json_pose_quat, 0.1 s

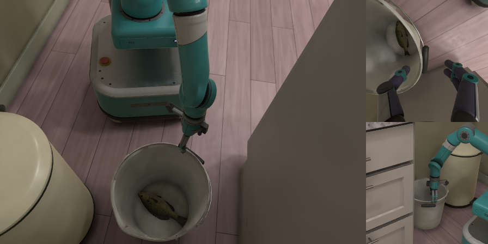R 476 116 315, 4 2 -100, -76 65 -2, 64, tips 0 -39 123, 10 39 124, -10 39 124. Camera 830 0 1027, -50 12 -86, 12 99 7
{"arm": {"position": [0.476, 0.116, 0.315], "rotation": [0.021, -0.420, 0.907, -0.001], "gripper": 0.064, "thumb": [0.000, -0.039, 0.123], "index": [0.010, 0.039, 0.124], "middle": [-0.010, 0.039, 0.124]}}

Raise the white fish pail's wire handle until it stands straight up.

{"arm": {"position": [0.480, 0.114, 0.302], "rotation": [0.023, -0.447, 0.894, -0.004], "gripper": 0.072, "thumb": [0.000, -0.044, 0.123], "index": [0.010, 0.043, 0.124], "middle": [-0.010, 0.043, 0.124]}}
